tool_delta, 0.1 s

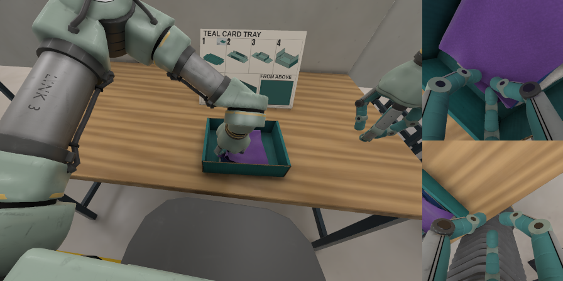R 352 269 262, 0 100 0, 28 0 -96, 22, tips 0 -19 146, 17 9 147, -16 9 147. L 53 433 343, -6 94 34, 90 20 -39, 12, tips 0 5 145, 23 -13 147, -9 -7 145. Base. Head 9 49. Camera 1277, 0 75 66, 100 0 0

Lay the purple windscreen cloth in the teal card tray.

R500500500500500500501t500500500i500500500m500500500 L505499502500500501488t500493496i500500500m508507495 B500500500 E501500
